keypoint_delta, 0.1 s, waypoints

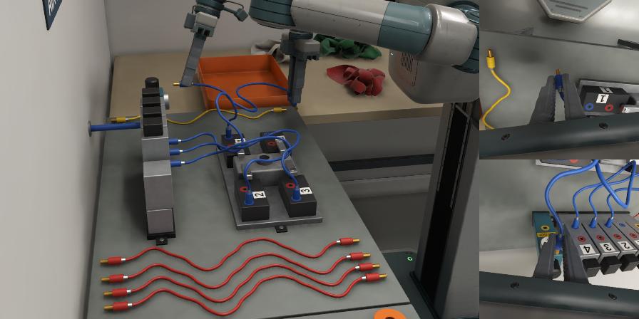R -131 531 1367, -30 90 -32, 14 -29 -95, 13. L 149 632 1502, -7 99 -11, 42 -7 -90, 13. Base. Camera 1583, 0 48 88, 100 0 0

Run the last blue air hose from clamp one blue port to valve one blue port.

R525506417506491467502495493 L503482462437485488446482464 B500501500
